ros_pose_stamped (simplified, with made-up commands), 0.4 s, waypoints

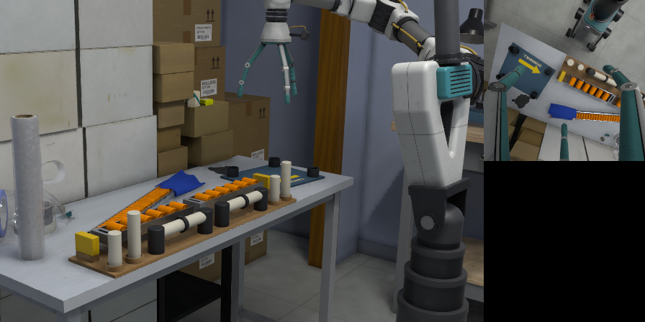R 546 -58 1050, 0 0 -100, 0 100 0, 175, tips 0 -96 200, 83 48 200, -83 48 200. Base. Camera -586 1384 1307, 63 -74 -24, -75 -66 2
pose: {position: {x: 0.5460, y: -0.0580, z: 1.0504}, orientation: {x: 0.000, y: -1.000, z: 0.000, w: 0.000}}
gripper: {position: 0.1749}
thumb: {thumb_x: 0.0000, thumb_y: -0.0962, thumb_z: 0.1996}
index: {index_x: 0.0832, index_y: 0.0479, index_z: 0.1996}
middle: {middle_x: -0.0832, middle_y: 0.0480, middle_z: 0.1996}
base: {forward: 0.0000, left: 0.0000, turn_left: 0.000}

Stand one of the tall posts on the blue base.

pose: {position: {x: 0.5461, y: -0.0578, z: 1.0498}, orientation: {x: 0.000, y: -1.000, z: 0.000, w: 0.000}}
gripper: {position: 0.1568}
thumb: {thumb_x: 0.0000, thumb_y: -0.0835, thumb_z: 0.1996}
index: {index_x: 0.0726, index_y: 0.0416, index_z: 0.1997}
middle: {middle_x: -0.0726, middle_y: 0.0416, middle_z: 0.1997}
